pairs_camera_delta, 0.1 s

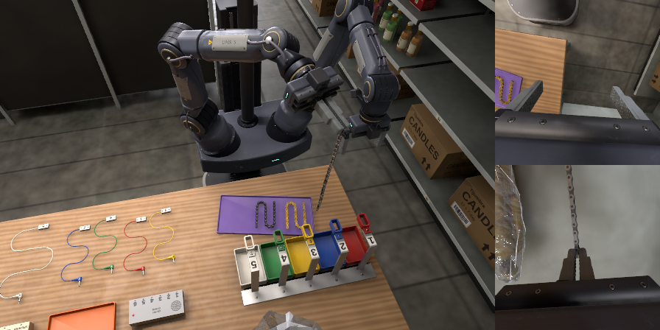R 180 -76 653, 49 81 -33, 86 -40 31, 5. L 351 -59 1046, 2 63 78, 97 -21 15, 110. Camera 937, -2 -63 -78

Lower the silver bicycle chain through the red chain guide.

R: position x=+45 y=+3 z=-14 rotation rx=-3.6 ry=+0.2 rz=-3.3 grip=-5 | L: position x=+0 y=+0 z=+0
